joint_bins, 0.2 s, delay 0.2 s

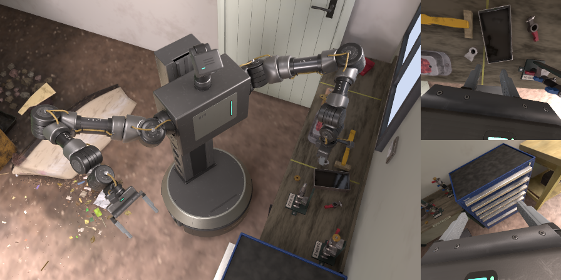R joints 62 129 -51 144 -28 6 -62, 352 -467 334, 83 20 -52, 20 -98 -6, 110. L joints 123 42 -128 120 -66 9 6, 477 324 144, 8 3 -100, 40 -92 0, 42. Torso joints 597. Base. Camera 891 -504 1560, -46 29 -84, 57 82 -4

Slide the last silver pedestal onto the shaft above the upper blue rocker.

128 127 127 128 128 127 128 255 112 139 132 119 124 123 82 97 129 128 128 128
